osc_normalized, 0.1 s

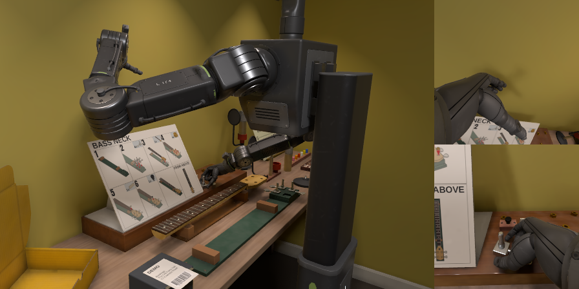R 479 -187 16, 19 62 -76, 95 -30 0, 25, tips 13 14 105, 13 65 105, 5 37 62, -8 34 55, -18 32 50. L 553 144 469, 13 -88 -46, -94 -25 23, 81, tips 13 10 103, 18 -89 104, 3 -89 105, -11 -90 102, -24 -88 86. Base. Camera -350 892 525, 56 -79 -24, -81 -59 3

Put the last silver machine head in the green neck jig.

[0.000, 0.000, 0.000, 0.000, 0.000, 0.000, 0.58, 0.000, 0.019, 0.000, 0.000, -0.016, 0.000, 0.000, 0.000, 0.000, 0.000, 0.000, 0.000, 0.000, 0.000, 0.000, 0.000, 0.000, 0.000, 0.000, 0.000, 0.000, -1.00, 0.000, 0.000, 0.000, 0.000, 0.000, 0.000, 0.000, 0.000, 0.000, 0.000, 0.000, 0.000, 0.000, 0.000, 0.000, 0.000, 0.000, 0.000]
